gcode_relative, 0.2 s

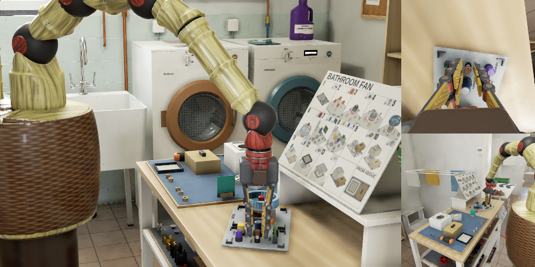R 300 -668 46, 0 -1 -100, -78 63 -1, 22. Base. Camera -640 -1631 616, 60 76 -24, 78 -62 0

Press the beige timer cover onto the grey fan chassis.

G91 G1 X0.4 Y0.5 Z14.0
